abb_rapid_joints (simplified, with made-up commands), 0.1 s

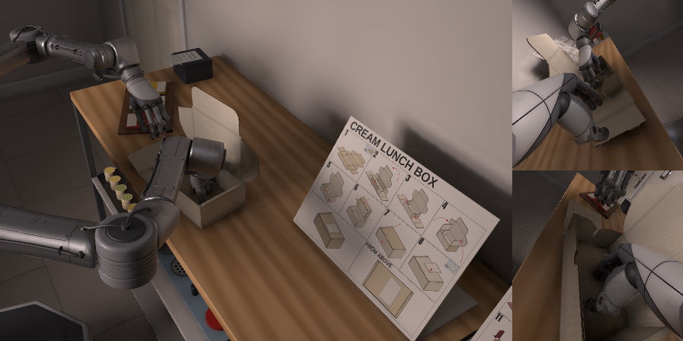R joints 74 49 -71 103 96 -51 -18, 638 -49 19, 0 1 -100, 15 99 0, 45, tips 14 20 134, 25 81 135, 7 81 135, -11 82 131. L joints 47 73 -39 126 96 -53 -7, 555 195 90, 2 -17 -98, -41 90 -17, 45, tips 14 -21 134, 25 -81 135, 7 -81 136, -11 -82 131. Torso joints 581. Base. Camera 418 -1110 920, 26 75 -60, 94 -33 0
T_ROB_R: MoveAbsJ [74.3,49.1,-71.3,102.6,96.1,-50.7,-17.5], v10, fine, tool0;
T_ROB_R: g_MoveTo 44.8;
T_ROB_R: Set_thumb [13.6,20.1,133.9];
T_ROB_R: Set_index [24.9,81.0,135.1];
T_ROB_R: Set_middle [6.6,81.2,135.0];
T_ROB_R: Set_ring [-11.5,81.5,131.5];
T_ROB_L: MoveAbsJ [47.0,73.0,-38.6,126.3,95.9,-52.9,-6.9], v10, fine, tool0;
T_ROB_L: g_MoveTo 44.6;
T_ROB_L: Set_thumb [13.7,-20.5,133.9];
T_ROB_L: Set_index [24.6,-81.5,135.5];
T_ROB_L: Set_middle [6.7,-81.2,135.7];
T_ROB_L: Set_ring [-11.2,-81.6,131.2];
Set_torso [580.7];
Set_base [0.0,0.0,0.0];

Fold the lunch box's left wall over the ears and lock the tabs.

T_ROB_R: MoveAbsJ [73.4,48.4,-71.8,101.8,95.4,-50.2,-18.1], v60, fine, tool0;
T_ROB_R: Set_thumb [13.9,20.6,134.1];
T_ROB_R: Set_middle [6.6,81.7,135.2];
T_ROB_L: MoveAbsJ [43.2,72.3,-39.9,127.0,91.9,-50.3,-10.9], v200, fine, tool0;
T_ROB_L: Set_thumb [14.1,-21.0,134.0];
T_ROB_L: Set_middle [6.7,-81.0,135.0];
T_ROB_L: Set_ring [-11.2,-81.7,131.2];
Set_base [0.0,0.1,0.0];
